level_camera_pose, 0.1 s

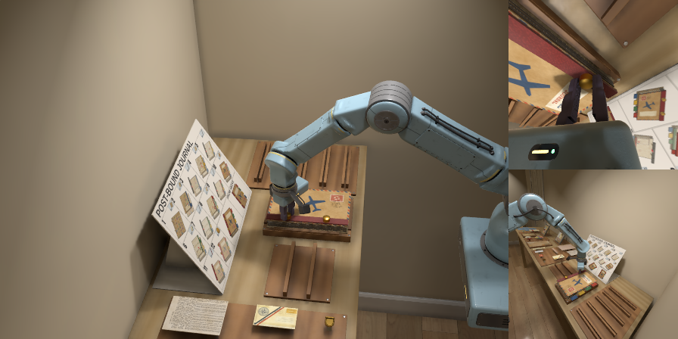R 23 1175 1321, 0 100 -1, -70 -1 -71, 19. Base. Camera 1240, -3 61 79, 100 5 0
R506794580500600499430499429019 B500500500

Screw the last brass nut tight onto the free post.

R505794581500600499404499473000
